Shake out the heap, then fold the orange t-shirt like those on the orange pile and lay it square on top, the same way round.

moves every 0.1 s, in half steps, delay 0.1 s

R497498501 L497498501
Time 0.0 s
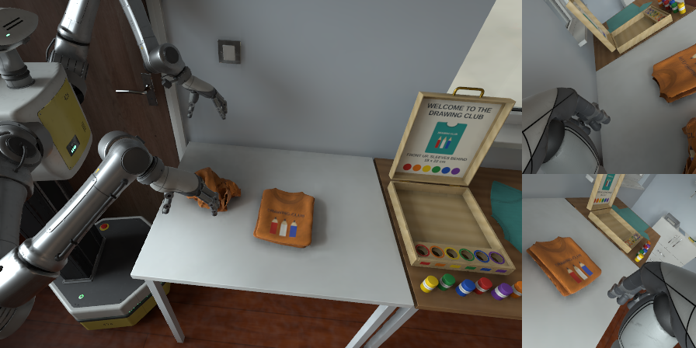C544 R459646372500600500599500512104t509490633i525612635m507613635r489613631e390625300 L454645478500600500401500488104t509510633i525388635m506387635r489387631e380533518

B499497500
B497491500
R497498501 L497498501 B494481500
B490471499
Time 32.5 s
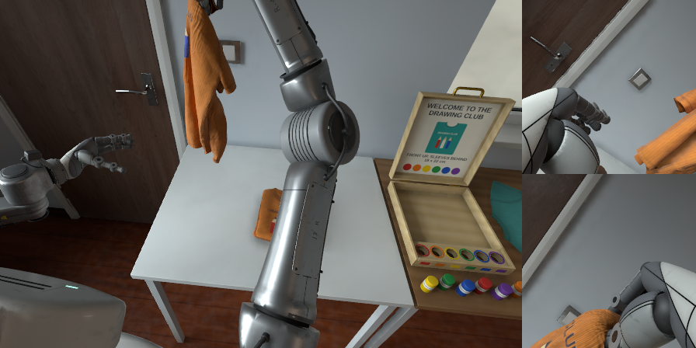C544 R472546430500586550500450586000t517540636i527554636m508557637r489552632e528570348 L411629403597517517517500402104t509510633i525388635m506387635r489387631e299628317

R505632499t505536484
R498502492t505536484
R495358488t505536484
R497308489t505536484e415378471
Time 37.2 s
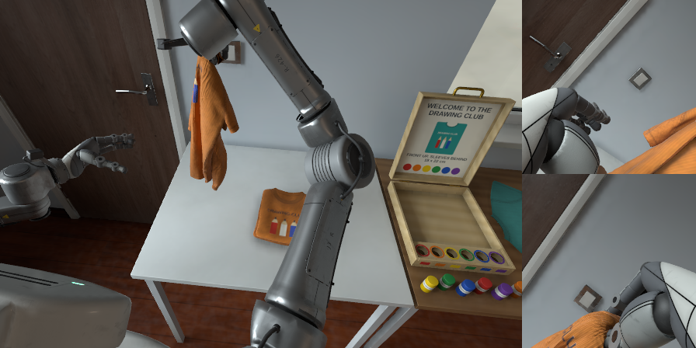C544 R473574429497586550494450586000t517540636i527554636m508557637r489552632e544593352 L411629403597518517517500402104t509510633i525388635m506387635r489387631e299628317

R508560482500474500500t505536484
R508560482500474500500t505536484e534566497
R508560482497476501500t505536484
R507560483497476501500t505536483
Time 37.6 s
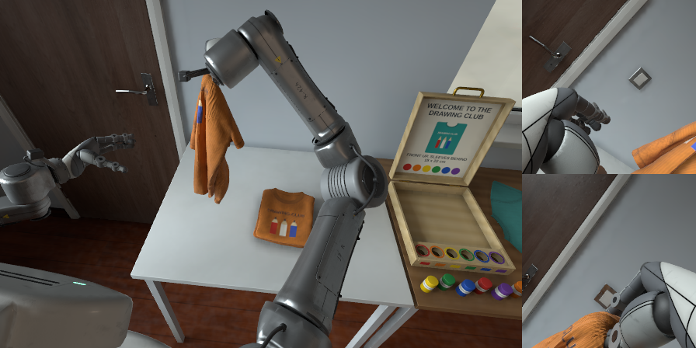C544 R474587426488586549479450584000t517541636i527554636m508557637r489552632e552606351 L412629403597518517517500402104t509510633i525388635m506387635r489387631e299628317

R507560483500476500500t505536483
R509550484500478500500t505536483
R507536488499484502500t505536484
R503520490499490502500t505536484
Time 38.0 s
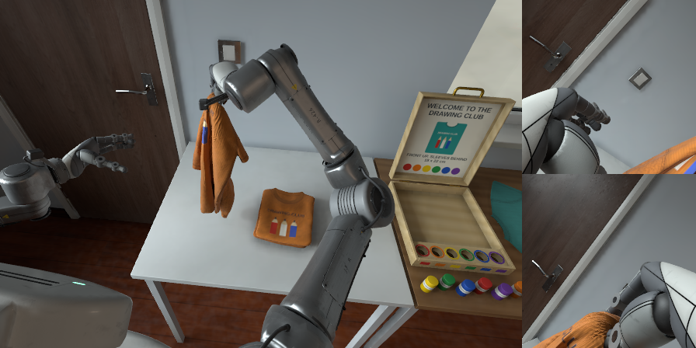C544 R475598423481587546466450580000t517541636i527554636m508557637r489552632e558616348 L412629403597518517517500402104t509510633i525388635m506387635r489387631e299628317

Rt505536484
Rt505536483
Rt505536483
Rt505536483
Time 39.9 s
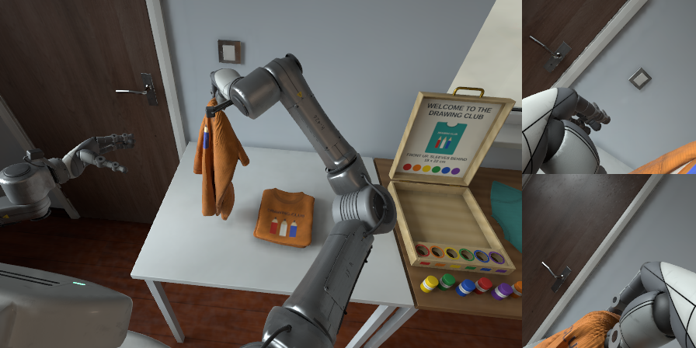C544 R475600423479587545464450579000t517541636i527554636m508557637r489552632e559617347 L412629403597518517517500401104t509510633i525388635m506387635r489387631e299628317

R498498480500496500500t505536483 L494498515499512497500
R496500475500494500500t505536483 L490498522499518497500
R493500468500494500500t505536483 L488500528499522497500
R491498464500492500500t505536483e502510501 L489498531501526498500
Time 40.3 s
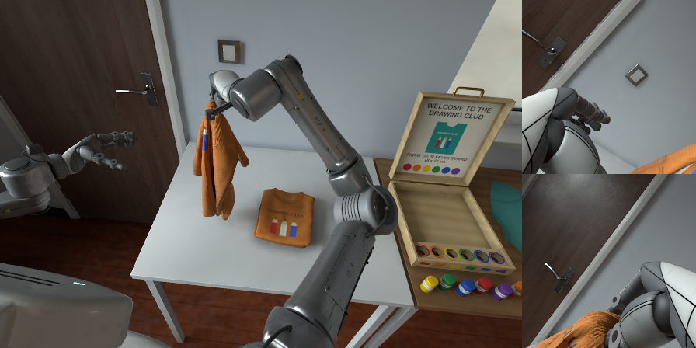C544 R474600419478587545461450578000t517541636i527554636m508557637r489552632e560618347 L410629407598516507507499400104t509510633i525388635m506387635r489387631e299629319

R490498462500490500500t505536484 L489498531499526497500e512476530
R487500462500490500500t505536484 L490498529499526497500e514458536
R488500461500492500500t505536483 L492498525499526497500e516456540
R487498462500492500500t505536483 L494496522501526498500
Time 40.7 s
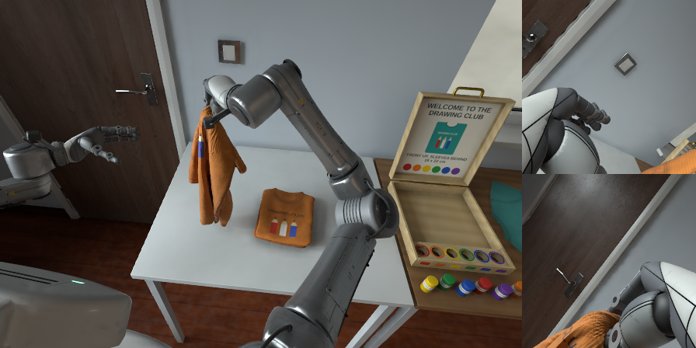C544 R471601412475586544457450575000t517541636i527554636m508557637r489552632e561619346 L408629413598514488488499401104t509510633i525388635m506387635r489387631e302623325

R485498463500490500500t505536483 L495498520500526500500
R485498463497490501500t505536483 L496500519498526499500
R485500463497490501500t505536483 L498500515498526499500
R484500465500490500500t505536483 L499498513499526497500
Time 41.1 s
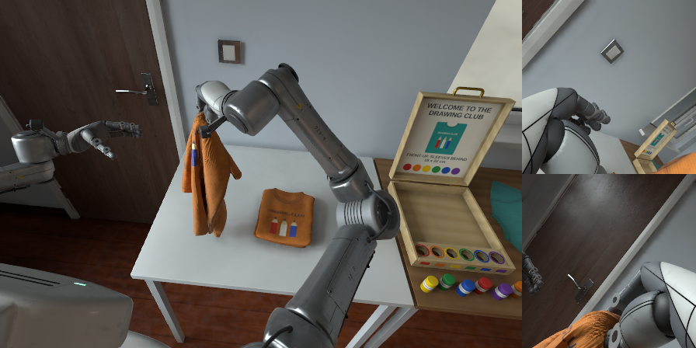C544 R468601406473587542453450573000t517541635i527554636m508557637r489552632e561620346 L406629417595512471471499404104t509510633i525388635m506387635r489387631e306620332

R482500464500490500500t505536483 L503498511501528498500
R482500464500490500500t505536483 L504500509501528498500
R482500464500490500500t505536483 L504500509499526497500
R481498466500490500500t505536483 L503498506499526497500
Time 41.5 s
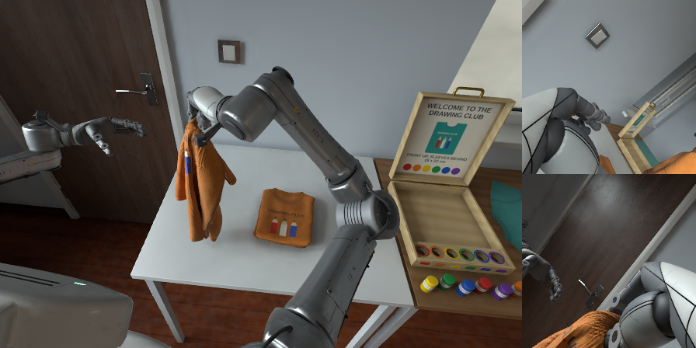C544 R463601399470587540448450569000t517541635i527554636m508557637r489552632e561620346 L406629419588511453453499412104t509510633i525388635m506387635r489387631e312621341

R481498466499490502500t505536483 L504498505499528497500
R480500467499490502500t505536483 L505498503499528497500
R482500468500490500500t505536483 L509498501498526499500
R479500469500488500500t505536483 L510500499498526499500
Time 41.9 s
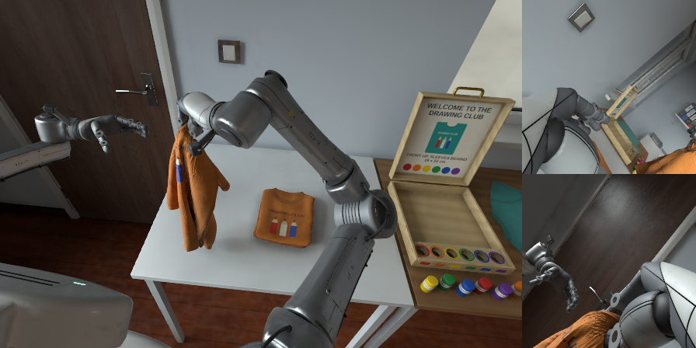C544 R458602392467587537443450565000t517541635i527554636m508557636r489552632e560620347 L406630420576508435435500424104t509510633i525388635m506387635r489387631e323624352

R477500468500488500500t505536483 L513498494498528499500
R476500470500486500500t505536483 L515500490498528499500
R476500470500486500500t505536483 L520500486498528499500
R477502472499486502500t505536483e482518510 L524502484498528499500
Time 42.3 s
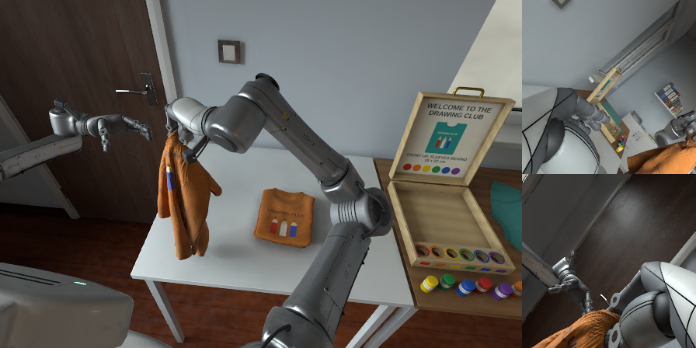C544 R454602386465587535438450560000t517541635i527554636m508557636r489552632e558620348 L407630419564507423423499436104t509510633i525388635m506387635r489387631e330625359

R474502473499486502500t505536483 L526500480498528499500
R474502473500486500500t505536483 L529500478497526498500
R473500475500488500500t505536483 L531500474497526498500
R471500474500488500500t505536483 L533502471498528499500
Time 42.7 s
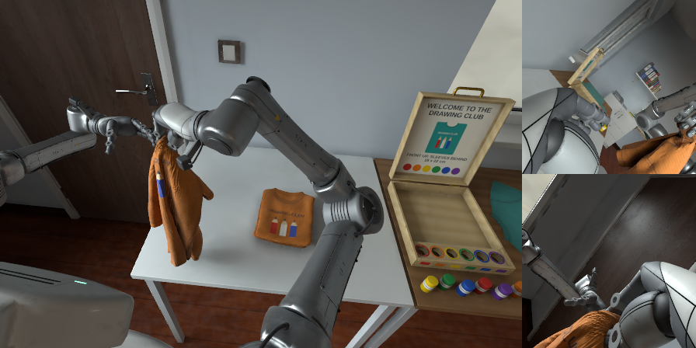C544 R447603381461587531432450553000t517541635i527554636m508557636r489552632e554622351 L412630414545504411411499454104t509510633i525388635m506387635r489387631e341627366

R470500476500486500500t505536483 L535502467498528499500
R469502477500486500500t505536483 L538502467498528499500
R469502477499488502500t505536483 L540502463498528499500
R471502478499488502500t505536483 L539502461498528499500
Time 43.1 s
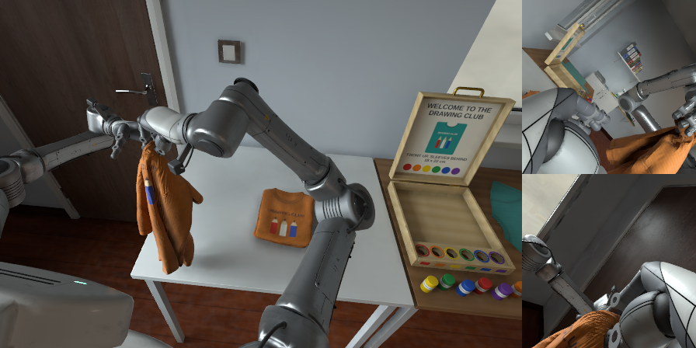C544 R441603377459587528427450547000t517541635i527554636m508557636r489552632e550622353 L418631409529502404404499471104t509510633i525388635m506387635r489387631e347628369

R473502479500488500500t505536483 L539502461498524499500
R473500482500490500500t505536483 L536502463498522499500
R479500485500492500500t505536483 L528502468497518501500
R485500489500494500500t505536483 L521500475497514501500
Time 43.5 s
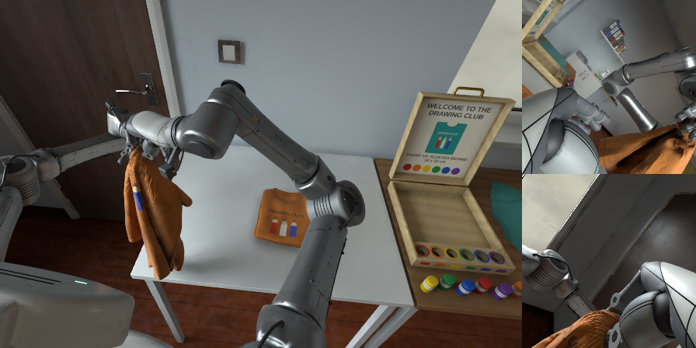C544 R435604373456587524424450542000t517541635i527554636m508557636r489552632e546623355 L425632401511501401401500489104t509510633i525388635m506387635r489387631e354629372

R492500493t505536483 L513498487
R498498496t505536483
Rt505536483
Rt505536483 L500498496
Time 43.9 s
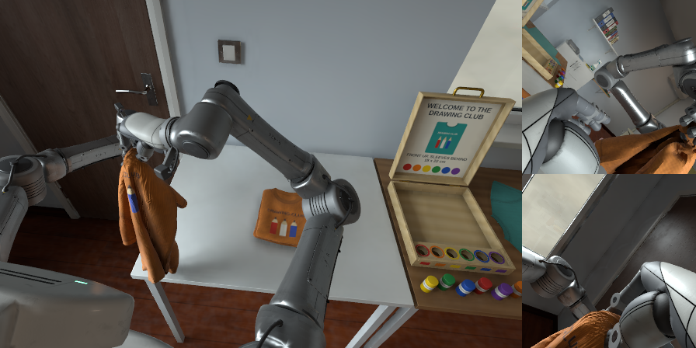C544 R433604372456587523423450540000t517541635i527554636m508557636r489552632e544623356 L427632398505499400400500495104t509510633i525388635m506387635r489387631e356629373

Rt505536483
Rt505536483
Rt505536483
Rt505536483
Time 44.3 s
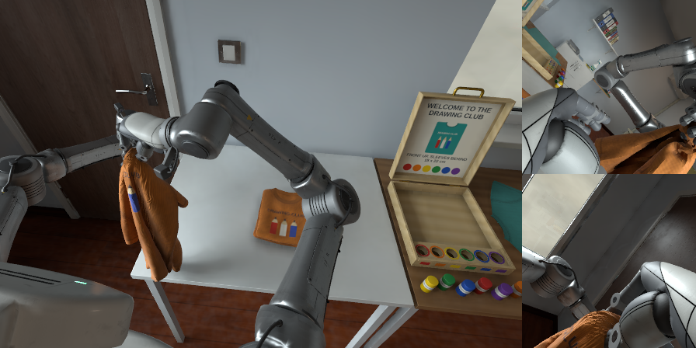C544 R433604372456587523423450540000t517541635i527554636m508557636r489552632e544623356 L427632398505499400400500495104t509510633i525388635m506387635r489387631e356629373

Rt505536483
Rt505536483
Rt505536483
Rt505536483
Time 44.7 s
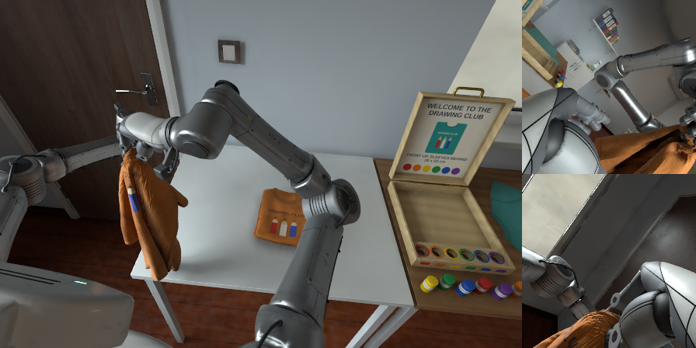C544 R433604372456587523423450540000t517541635i527554636m508557636r489552632e544623356 L427632398505499400400500495104t509510633i525388635m506387635r489387631e356629373

Rt505536483
Rt505536483
Rt505536483
Rt505536483
